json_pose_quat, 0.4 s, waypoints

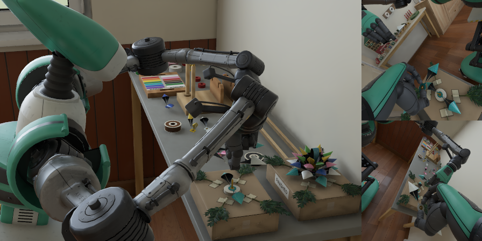R 423 -237 257, 1 3 -100, 19 98 3, 7, tips 18 31 107, 18 61 108, 7 44 68, -10 41 60, -21 40 55. L 502 -49 178, -1 -3 -100, 45 89 -3, 7, tips 18 -31 106, 18 -62 109, 7 -45 64, -10 -41 58, -22 -41 52. Base. Camera 99 -1099 774, 22 88 -42, 97 -24 0
{"right": {"position": [0.423, -0.237, 0.257], "rotation": [0.003, 0.095, 0.995, 0.016], "gripper": 0.007, "thumb": [0.018, 0.031, 0.107], "index": [0.018, 0.061, 0.108], "middle": [0.007, 0.044, 0.068], "ring": [-0.010, 0.041, 0.060], "little": [-0.021, 0.040, 0.055]}, "left": {"position": [0.502, -0.049, 0.178], "rotation": [0.003, -0.233, -0.972, 0.017], "gripper": 0.007, "thumb": [0.018, -0.031, 0.106], "index": [0.018, -0.062, 0.109], "middle": [0.007, -0.045, 0.064], "ring": [-0.010, -0.041, 0.058], "little": [-0.022, -0.041, 0.052]}, "base": [0.000, 0.000, 0.000]}

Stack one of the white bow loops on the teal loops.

{"right": {"position": [0.423, -0.238, 0.257], "gripper": 0.004, "thumb": [0.018, 0.032, 0.106], "index": [0.019, 0.058, 0.107], "middle": [0.007, 0.044, 0.067]}, "left": {"position": [0.501, -0.049, 0.119], "rotation": [0.002, -0.233, -0.972, 0.018], "gripper": 0.000, "thumb": [0.018, -0.033, 0.106], "index": [0.019, -0.057, 0.106], "ring": [-0.010, -0.042, 0.057], "little": [-0.021, -0.040, 0.053]}}
